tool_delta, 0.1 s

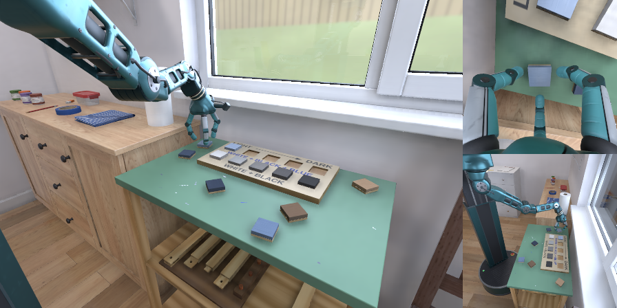R -105 310 841, 1 100 0, -74 0 -67, 65, tips 0 -41 153, 35 20 153, -35 20 152. Base. Camera 1107, -1 41 91, 100 1 0

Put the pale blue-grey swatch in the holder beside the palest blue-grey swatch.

R500500511500500500501t500500500i500500500m500500500 B500500500
